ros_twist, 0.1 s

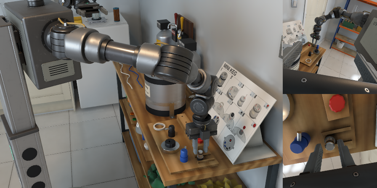R 457 -504 61, 0 0 -100, 95 -31 0, 32. L 376 230 487, -4 -99 -11, -100 3 7, 110. Camera -233 -1286 833, 44 78 -45, 86 -51 -5

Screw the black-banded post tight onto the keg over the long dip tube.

right_twist: {linear: {x: -0.004, y: 0.001, z: -0.076}, angular: {x: 0.00, y: 0.00, z: 0.00}}
right_gripper: {position: 0.032}
left_twist: {linear: {x: 0.000, y: 0.000, z: 0.000}, angular: {x: 0.00, y: 0.00, z: 0.00}}
left_gripper: {position: 0.110}
